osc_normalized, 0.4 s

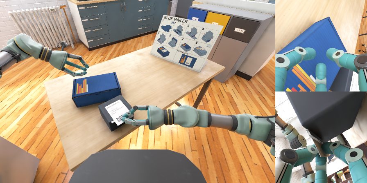R 384 48 860, 6 99 -14, -87 -2 -49, 0, tips 0 -5 146, 8 4 147, -5 3 147. L 639 275 921, 24 -75 -62, 19 -59 79, 20, tips 0 18 147, 16 -9 147, -15 -9 147. Base. Head 0 44. Camera 108 1 1282, 71 0 -70, 0 -100 0

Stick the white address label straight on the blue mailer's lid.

[-0.036, -0.030, 0.078, 0.000, 0.000, 0.000, 0.67, 0.000, -0.011, 0.017, 0.013, 0.008, 0.025, -0.014, 0.009, 0.026, 0.000, 0.000, 0.000, 0.000, 0.000, 0.000, 0.72, 0.000, 0.000, 0.000, 0.000, 0.000, 0.000, 0.000, 0.000, 0.000, 0.000, 0.000, 0.000, 0.000, 0.000]
